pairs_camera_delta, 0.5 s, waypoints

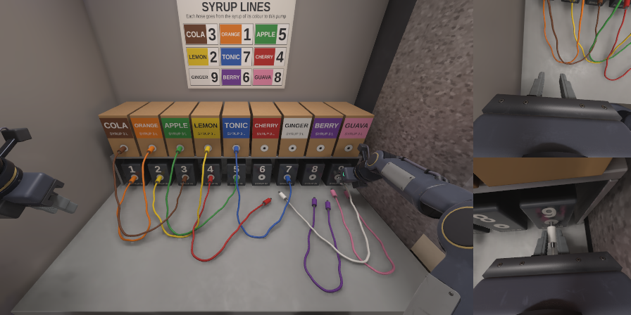R 431 95 729, 0 33 94, 100 0 0, 17. L -386 110 394, 0 55 83, 100 0 0, 30. Base. Head 0 31. Camera 515, 0 -86 -52

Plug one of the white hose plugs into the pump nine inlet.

R: position x=+0 y=-7 z=+12 rotation rx=+0.4 ry=+0.2 rz=-0.4 grip=-17 | L: position x=+0 y=+0 z=-1 | base forward=+0 left=+0 turn_left=+0.0 | head pan=-0.1 tilt=+0.1
